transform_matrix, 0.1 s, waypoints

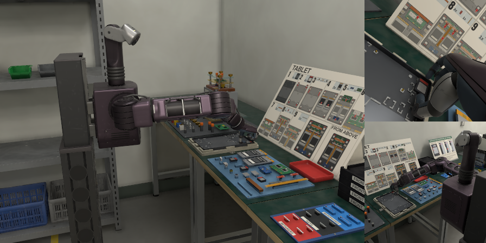R 616 69 16, 16 12 -98, 98 7 16, 20, tips 14 16 91, 14 61 92, 6 37 56, -9 35 49, -18 34 45. Base. Camera -13 -1329 565, 22 93 -28, 97 -23 -2
matrix: -0.093 0.984 0.155 0.616 0.990 0.074 0.121 0.069 0.108 0.165 -0.980 0.016; gripper: 0.020; thumb: 0.014 0.016 0.091; index: 0.014 0.061 0.092; middle: 0.006 0.037 0.056; ring: -0.009 0.035 0.049; little: -0.018 0.034 0.045
base: 0.000 0.000 0.000

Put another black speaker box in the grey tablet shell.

matrix: -0.093 0.984 0.155 0.616 0.990 0.074 0.121 0.067 0.108 0.165 -0.980 0.019; gripper: 0.021; index: 0.014 0.062 0.091; middle: 0.006 0.037 0.060; ring: -0.009 0.034 0.051; little: -0.018 0.033 0.046
base: 0.000 0.000 -0.001
